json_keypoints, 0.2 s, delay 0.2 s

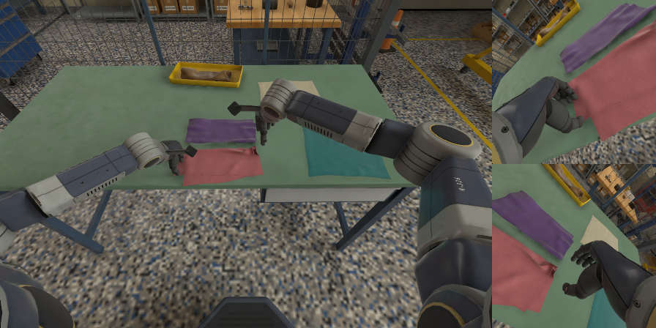R 624 -51 947, -4 -1 -100, 100 8 -4, 52, tips 15 14 124, 21 80 126, 4 81 125, -13 81 122, -27 83 109. L 559 228 865, 0 0 -100, -100 -4 0, 38, tips 15 -20 124, 21 -73 125, 4 -73 125, -12 -74 121, -28 -75 109. Base. Head 0 52. Camera 109 0 1455, 61 0 -79, 0 -100 0
{"right": {"points": [628.1, -50.7, 1067.2, 588.0, -54.2, 948.6, 659.5, -48.5, 946.0], "thumb": [14.9, 13.5, 124.2], "index": [21.1, 80.0, 125.5], "middle": [3.7, 80.5, 125.2], "ring": [-12.6, 80.9, 121.6], "little": [-27.3, 82.8, 109.1]}, "left": {"points": [558.1, 228.4, 985.0, 529.8, 227.1, 864.9, 587.4, 229.2, 865.1], "thumb": [14.5, -20.2, 124.1], "index": [20.5, -72.8, 124.9], "middle": [3.8, -72.9, 124.9], "ring": [-12.3, -73.9, 121.3], "little": [-27.6, -75.4, 109.4]}, "base": [0.0, 0.0, 0.000], "head": [-0.001, 0.909]}

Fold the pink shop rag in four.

{"right": {"points": [628.4, -50.5, 1067.0, 588.3, -54.0, 948.4, 659.8, -48.3, 945.8], "thumb": [15.0, 13.4, 124.2], "index": [21.1, 80.2, 125.5], "middle": [3.8, 80.6, 125.2], "ring": [-12.6, 81.1, 121.6], "little": [-27.2, 83.0, 109.1]}, "left": {"points": [558.2, 228.4, 982.6, 534.0, 227.3, 862.6, 582.6, 229.1, 862.7], "thumb": [14.7, -25.4, 124.1], "index": [21.5, -69.8, 124.9], "middle": [3.8, -68.9, 124.9], "ring": [-12.3, -69.9, 121.3], "little": [-27.6, -71.4, 109.4]}, "base": [0.1, 0.1, 0.000]}
